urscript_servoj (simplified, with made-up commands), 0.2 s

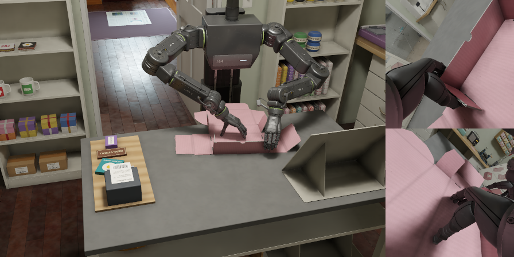R joints 90 39 -120 108 93 -24 -20, 435 -52 14, 2 2 -100, 15 99 3, 81, tips 12 -11 103, 18 89 104, 4 89 106, -10 91 103, -23 87 86. L joints 63 32 -74 94 47 -65 39, 570 65 52, -4 2 -100, -91 40 5, 61, tips 13 -2 105, 18 -76 106, 3 -76 105, -10 -76 102, -23 -76 91. Torso joints 747. Base. Camera 1923 -443 975, -85 12 -52, 13 99 1
right: servoj([1.5729, 0.6832, -2.1023, 1.8915, 1.6220, -0.4139, -0.3506])
right: rq_move(0)
right: set_thumb([0.012, -0.011, 0.103])
right: set_index([0.018, 0.089, 0.104])
right: set_middle([0.004, 0.089, 0.106])
right: set_ring([-0.010, 0.091, 0.103])
right: set_little([-0.023, 0.087, 0.086])
left: servoj([1.1036, 0.5558, -1.2884, 1.6472, 0.8176, -1.1392, 0.6805])
left: rq_move(62)
left: set_thumb([0.013, -0.002, 0.105])
left: set_index([0.018, -0.076, 0.106])
left: set_middle([0.003, -0.076, 0.105])
left: set_ring([-0.010, -0.076, 0.102])
left: set_little([-0.023, -0.076, 0.091])
set_torso([0.747])
set_base([0.000, 0.000, 0.0000])

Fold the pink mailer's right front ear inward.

right: servoj([1.5715, 0.6604, -2.1120, 1.8733, 1.6141, -0.4291, -0.3325])
right: set_middle([0.002, 0.095, 0.105])
right: set_little([-0.023, 0.088, 0.086])
left: servoj([1.0955, 0.5495, -1.2848, 1.6842, 0.7601, -1.1387, 0.7342])
left: rq_move(128)
left: set_thumb([0.013, -0.014, 0.105])
left: set_index([0.018, -0.065, 0.106])
left: set_middle([0.003, -0.064, 0.105])
left: set_ring([-0.010, -0.064, 0.102])
left: set_little([-0.023, -0.064, 0.091])
set_base([0.000, 0.000, 0.0003])
